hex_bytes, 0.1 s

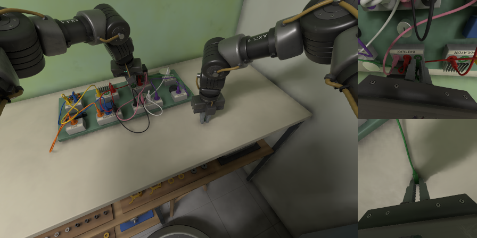R 104 522 433, 0 100 0, 98 0 19, 11. L -204 458 599, -6 94 35, -99 0 -16, 11. Base. Camera 534, 0 77 64, 100 0 0

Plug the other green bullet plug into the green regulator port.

800800800800800800FFF8147FF833800800800FFF800800800
